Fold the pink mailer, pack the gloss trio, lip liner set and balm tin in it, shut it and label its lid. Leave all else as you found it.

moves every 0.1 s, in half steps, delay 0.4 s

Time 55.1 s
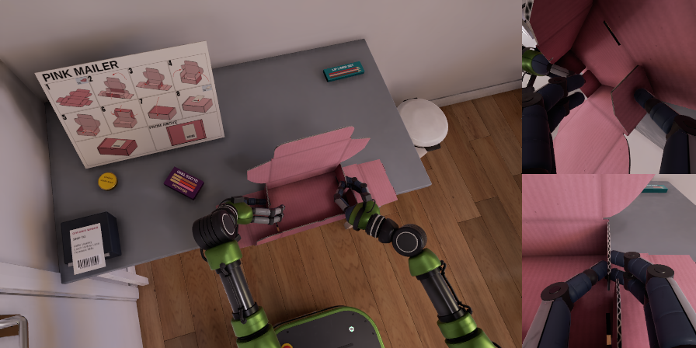C569 R580744332477541588595489530000t500493644i512508647m488506646e646713210 L527742313581552527442563552058t500539646i512463647m488463647e526710210

L511498527
L502498509
Rt500521488i500471482 L485500474
L465500445
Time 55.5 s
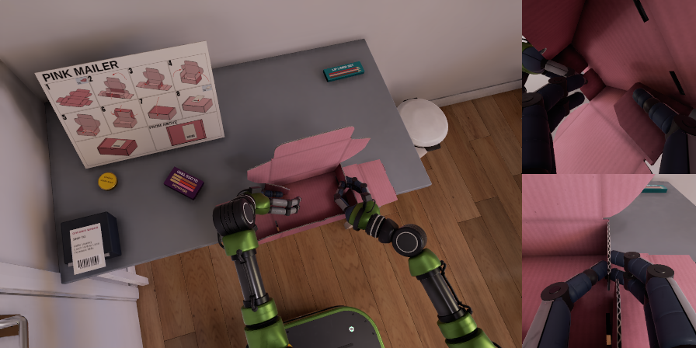C569 R580744332477541588595489530000t500493644i512508647m488506646e646713210 L538743320581552526443564552056t500537646i512463647m488463647e528709214

L438504436t500501500
L422504445502500500500
L418492460504498501500
L429474471502494502500
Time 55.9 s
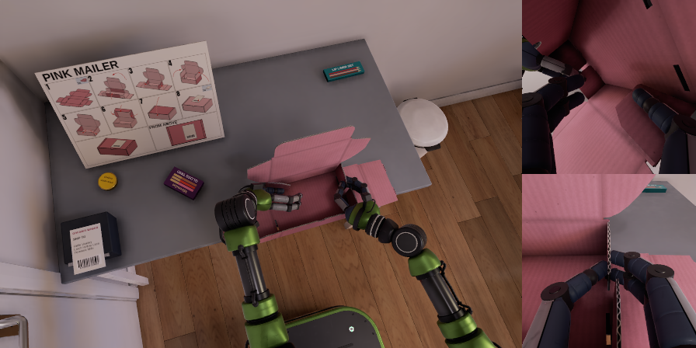C569 R580744332477541588595489529000t500493644i512508647m488506646e646713210 L537742321581552526443563552056t500537646i512463647m488463647e527708216

L458438469490484500500
L486408458477474495500
L517392438460460487500
L534398415450450485500
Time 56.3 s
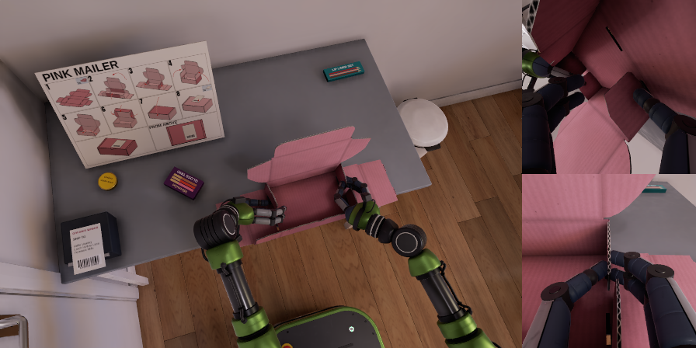C569 R580744332477541588595489529000t500493644i512508647m488506646e646713210 L525742312581552527442563552057t500538646i512463647m488463647e526710210

L546428391443444482500
L547470377441442481500
L537528391439442481500
L526574426443446482500
